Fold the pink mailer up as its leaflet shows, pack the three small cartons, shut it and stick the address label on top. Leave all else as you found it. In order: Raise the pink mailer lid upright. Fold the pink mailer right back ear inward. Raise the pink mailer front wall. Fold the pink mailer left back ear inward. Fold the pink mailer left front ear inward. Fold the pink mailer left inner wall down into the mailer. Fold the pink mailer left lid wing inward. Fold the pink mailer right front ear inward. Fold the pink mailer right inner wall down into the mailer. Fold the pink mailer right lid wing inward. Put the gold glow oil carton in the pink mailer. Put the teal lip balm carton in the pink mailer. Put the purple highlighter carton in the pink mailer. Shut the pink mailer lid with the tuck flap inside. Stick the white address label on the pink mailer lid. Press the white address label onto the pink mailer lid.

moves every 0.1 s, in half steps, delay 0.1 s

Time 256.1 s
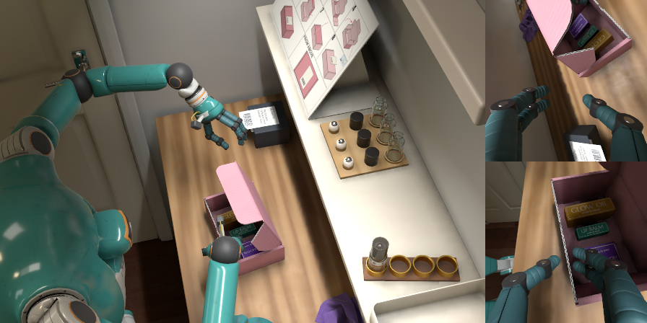C552 R460877474489583555598500519019t500482645i512518647m488518647e453849371 L469847539555575463427565522049t500534646i512467646m488468647e363817569

R527454429502478471500
R531458424501474466500t500497500i500503500m500503500
R532458431502474465500t500496500i500504500m500504500
R536456445502474465500t500496500 L501500498
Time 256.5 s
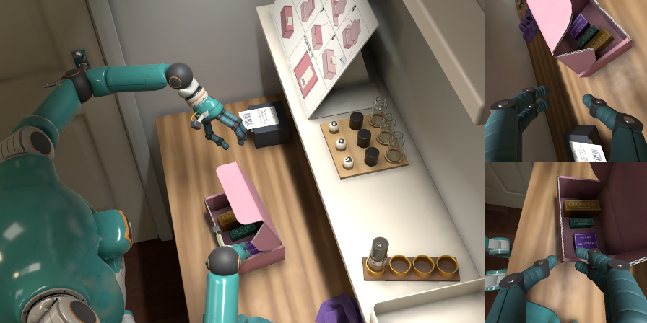C552 R466867460498583555592480533026t500478645i512521647m488521647e456841357 L469847539555575463427565522049t500534646i512467646m488468647e363817569

R553454463502474465500t500495500i500505500m500505500 L503502491497498501500
R570452482502474465500 L505504480497494501500
R579456504504474465500t500495500i500505500m500506500 L506506477497494501500
R578460527504474465500m500503500 L505504474497494501500e506498500
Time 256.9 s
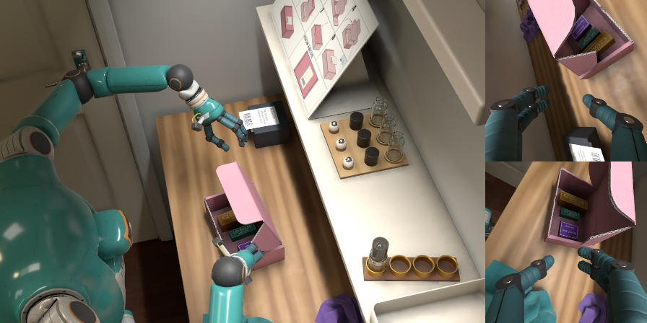C552 R477857451510581557576456549036t500473646i512526647m488526647e458832347 L470847537556575464426564520049t500534646i512467646m488468647e364817568

R571464563502474465500t500494500i500506500m500506500 L504506476499494502500
R561470587502476465500t500496500 L505504479499494502500
R535482563501486477500 L505504487497496501500
R513494524
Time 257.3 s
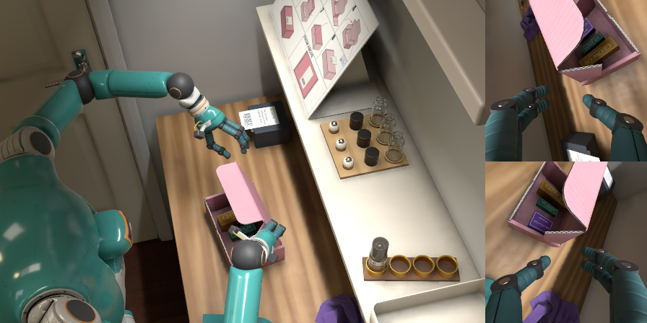C552 R493849463519576562552439560047t500467646i512532647m488532647e465827357 L471848532556575466424564516049t500534646i512467646m488468647e366817568

hold
R498500499
hold
hold
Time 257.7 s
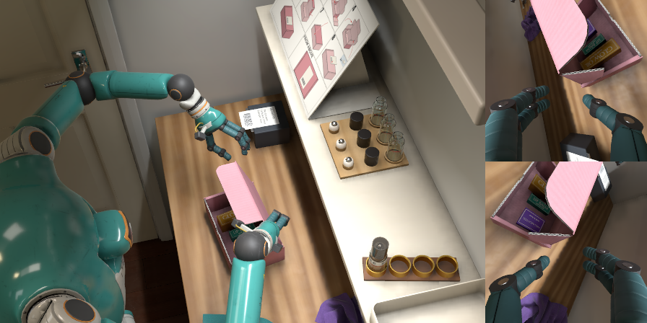C552 R494848466520575563548437561049t500466646i512533647m488533647e466827360 L471848531556575465424564515049t500534646i512467646m488468647e366818568

hold
hold
hold
R483514524497490497500 L500512475506508500500
R469524546494484494500 L502524450511516499500
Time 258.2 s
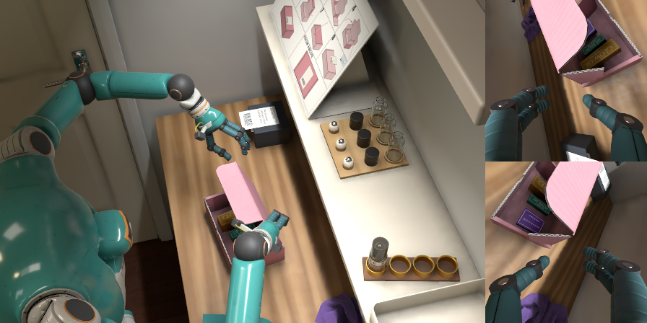C552 R494849466520575563548437561049t500466646i512533647m488533647e465827360 L471849531556575465424564516049t500534646i512467646m488468647e366818568

R472522550492484493500 L506524447511516499500
R479516537494486492500 L505516460507514498500
R477522517502482488500 L495522473506518489500
R473536504508478482500 L481534483505522480500
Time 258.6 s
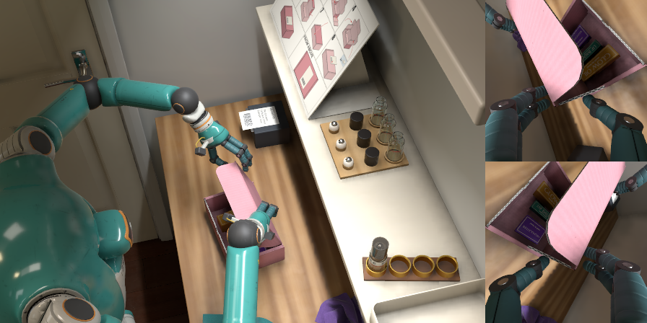C552 R488853475517577562536437569050t500466645i512533647m488533647e467828368 L472853521553577464428563529049t500534645i512467646m488468647e371820566

R477544494513476479500 L476542490504522476500
R479540493515478482500 L481540493501520477500
R489526494508488488500 L491526497501512485500
R498510499503496497500i500499499 Li500501500
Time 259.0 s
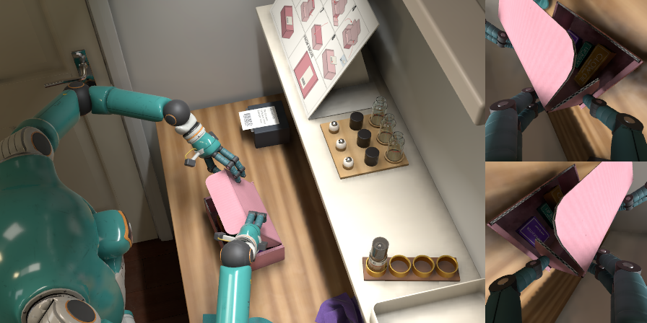C552 R483861474517569571516427567050t500466646i512534647m488533647e462834361 L467861518559569457444573540050t500534645i512466646m488468647e362826565

hold
L500502500
hold
Ri500498500
L501502498i500502501
hold
L501502498500502500500
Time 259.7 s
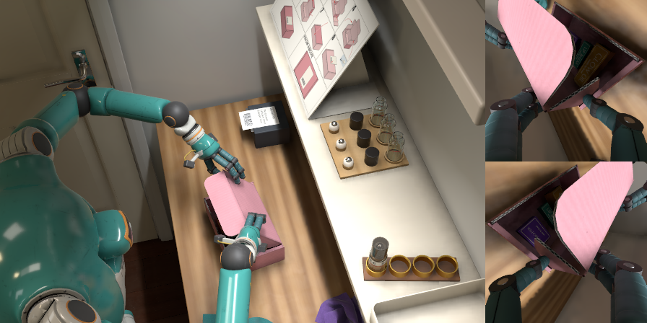C552 R483862474516568571515427566050t500466646i512533646m488533647e461835360 L467862518559568457445573541050t500534645i512466647m488468647e361827565

R500500500
hold
Li500502499
R498508499502494494500 L498508499499504496500
R494522500506486487500 L494522500500514487500
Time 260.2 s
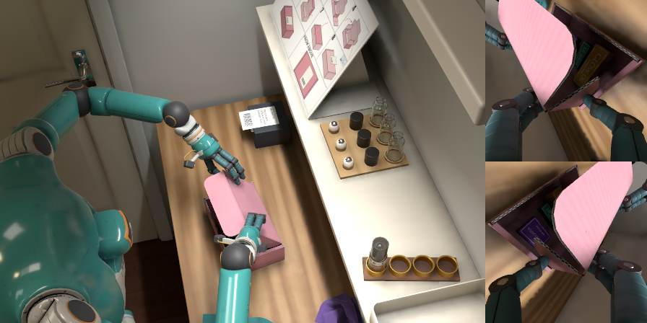C552 R483862474516568571515427566050t500465646i512533646m488533647e461835360 L467862518559568457446573541050t500534645i512467647m488468647e361827565

R492534499510478484500 L492534499502522482500
R492540497510474484500 L492538497505526480500
R496530499506478487500 L496530499503522484500
R498516499
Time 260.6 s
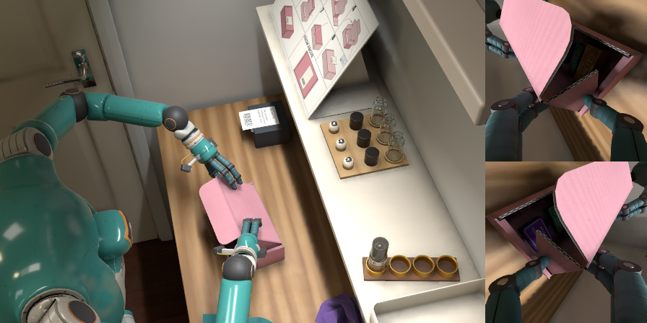C552 R482867474513562577498422563050t500465646i512533646m488533647e459837356 L466867518560562449460578549050t500534645i512467647m488468647e358831564

Rt500501500 L500504500
Ri500499501
hold
R500500500494498498500t500499500i500501501m500502500 L499496510499498497500t500501500i500501500m500498500
